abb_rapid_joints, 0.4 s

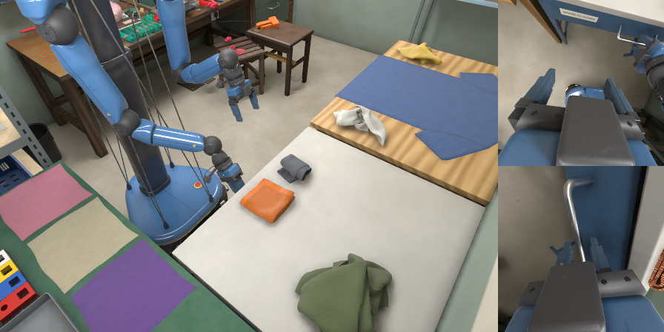R joints -30 10 71 -25 -50 -46, 567 -14 57, 62 -2 -79, 79 -3 62, 36. L joints 0 -9 133 1 -102 -1, 426 211 250, 37 -1 -93, -3 -100 0, 94. Torso joints 660. Base. Camera 1103 -615 1047, -44 53 -72, 79 61 -3
T_ROB_R: MoveAbsJ [-30.5,9.7,70.8,-25.4,-49.9,-46.3], vmax, fine, tool0;
T_ROB_R: g_MoveTo 35.5;
T_ROB_L: MoveAbsJ [-0.3,-9.1,133.4,0.6,-102.3,-1.4], vmax, fine, tool0;
T_ROB_L: g_MoveTo 94.0;
Set_torso [660.1];
Set_base [0.0,0.0,0.0];

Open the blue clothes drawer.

T_ROB_R: MoveAbsJ [-30.2,10.4,69.1,-25.6,-48.9,-46.0], vmax, fine, tool0;
Set_base [-0.2,0.0,0.0];
